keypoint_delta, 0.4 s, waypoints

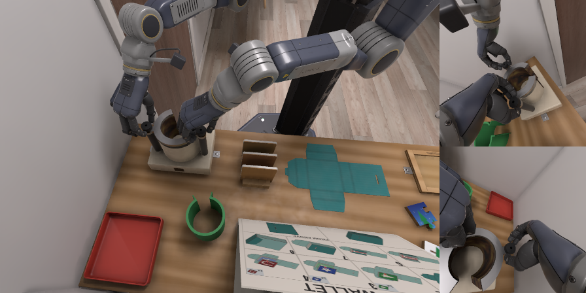R -204 470 340, 1 100 0, -46 1 -89, 28, tips 15 25 124, 24 68 125, 7 69 125, -10 42 58, -22 41 52. L -58 471 326, 1 100 0, 100 -1 -2, 27, tips 15 -26 124, 21 -68 125, 4 -68 125, -12 -64 122, -27 -66 109. Base. Camera 640, -2 86 50, 100 2 0

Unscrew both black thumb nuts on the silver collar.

R500501498529499473472500531t500500500i500501500m500501500r500499506l501499504 L503500498487500464508499535t500502500i500499500m500499500r500493500l500494500 B500500500
